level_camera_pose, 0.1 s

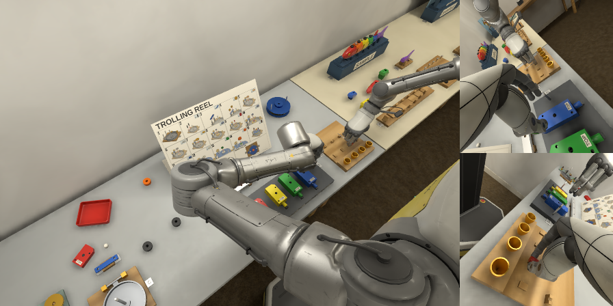R 499 922 713, 0 100 0, -79 0 -61, 0, tips 17 38 134, 18 61 135, 7 49 68, -11 47 60. L 273 833 562, 0 100 0, -79 0 -62, 47, tips 13 -19 134, 26 -82 136, 7 -82 135, -11 -44 71. Base. Camera 952, 0 81 58, 100 1 0
R625731428500600500421500439000t500500500i500500500m500500500r500500500 L568708390500600500421500438047t500500500i500500500m500500500r500500500 B500500500

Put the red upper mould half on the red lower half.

R624724428500600500421500439001t504525490i504476489m500499500r500499500 L562708388500600500426500433049t500501500i500499500m500499500
